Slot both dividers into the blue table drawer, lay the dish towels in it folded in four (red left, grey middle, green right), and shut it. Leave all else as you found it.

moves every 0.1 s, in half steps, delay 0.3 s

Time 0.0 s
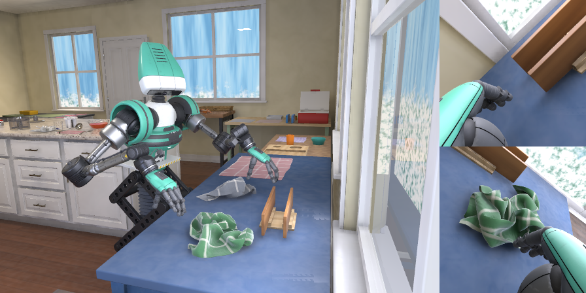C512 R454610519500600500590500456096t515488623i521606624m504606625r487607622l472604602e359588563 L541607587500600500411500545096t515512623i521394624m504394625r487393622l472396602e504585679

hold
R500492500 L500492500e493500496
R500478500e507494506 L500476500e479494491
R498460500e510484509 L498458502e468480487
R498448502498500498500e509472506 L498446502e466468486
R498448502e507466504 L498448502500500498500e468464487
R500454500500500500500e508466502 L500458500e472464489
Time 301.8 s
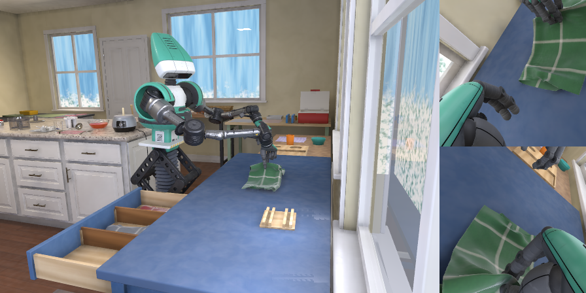C512 R556608656501600502532498595000t514532625i521546624m508547625r490542556l478542551e469559615 L560597727499600500440500580048t515485624i524422625m507422626r490460566l479461559e491563809

R495398495e505460485
R487404483502502500500e498466481
R481424473502512500500e482476471
R480454473502526500500
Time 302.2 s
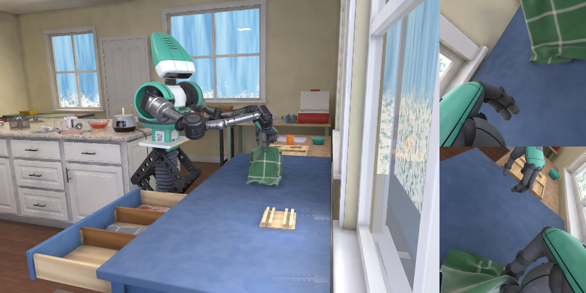C512 R556585655502600504532496595000t514532625i521546624m508547625r490543556l478542551e471551611 L560597727499600500440500580048t515485624i524422625m507422626r490460566l479461559e491563809

R480480471500534502500
R478490470500538502500
R475494468500538502500
R472498463500538502500
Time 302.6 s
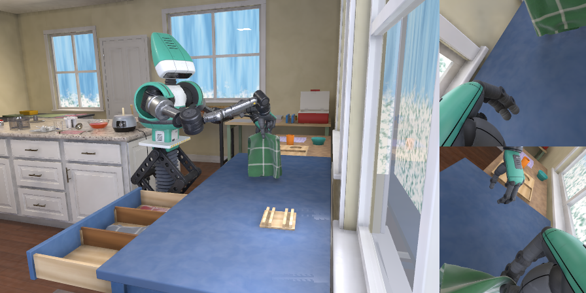C512 R553570651502600505541495591000t514532625i521546624m508547625r490543556l478542551e467546605 L560597727499600500440500580048t515485624i524422625m507422626r490460566l479461559e491562809

R472500461498538502500
R470500460497538503500
R470500460499538504500
R470500460500538502500
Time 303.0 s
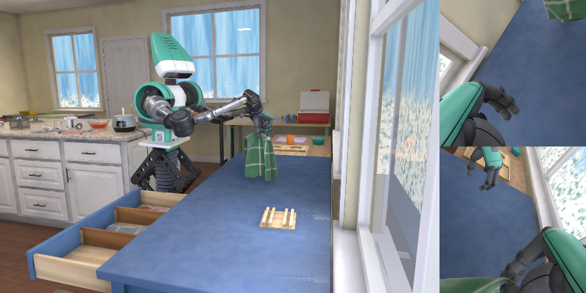C512 R548568644502600504565496576000t513532625i521546624m508547625r490543556l478542551e457547597 L560597727499600500440500580048t515485624i524422625m507422626r490460566l479461559e491563809

R472502459500536502500
R472502459498536502500
R470502460498538502500
R470500460498538502500
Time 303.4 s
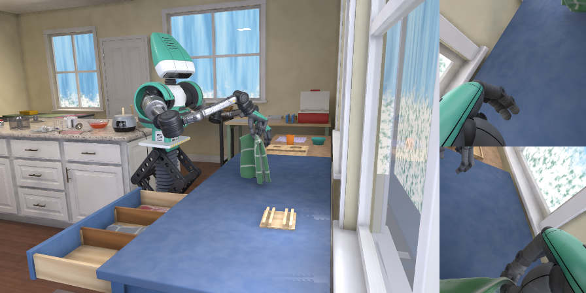C512 R541568634502600502585497552000t513532625i521546624m508547625r490543556l478542551e444546589 L560597727499600500440500580048t515485624i524422625m507422626r490460566l479461559e491563809

R470500460499538504500
R472500461499538504500e462482485
R473500463498536502500
R477500466498530502500
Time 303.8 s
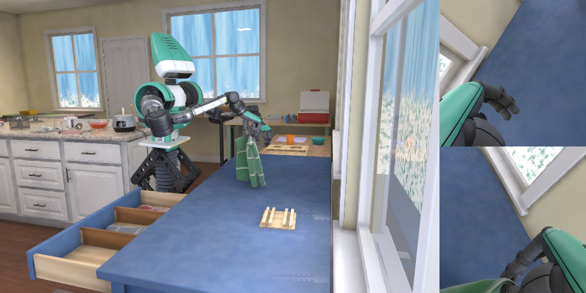C512 R535569625501600501596499526000t513532625i521546624m508547625r490543556l478542551e435544585 L560597727499600500440500580048t515485624i524422625m507422626r490460566l479461559e491563809

R483500478500522502500
R492500490
R498500498
hold
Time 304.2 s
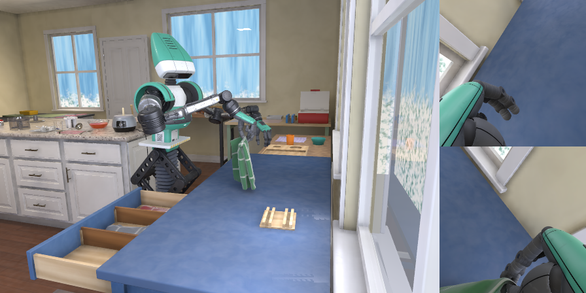C512 R530569618500600500600500504000t512532625i521546624m508547625r490543556l478542551e429541583 L560597727499600500440500580048t515485624i524422625m507422626r490460566l479461559e491563809

hold
hold
hold
hold
